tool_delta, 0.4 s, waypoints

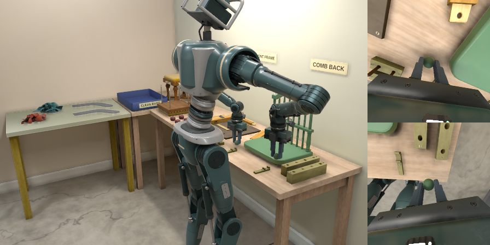R 404 627 1398, 0 100 -2, 69 -2 -72, 26. L 294 736 1855, 1 100 -1, 67 -2 -75, 26. Base. Camera 765, -1 31 95, 100 3 0

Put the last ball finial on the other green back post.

R553501436501501445475 L508504415500499490475 B500500500
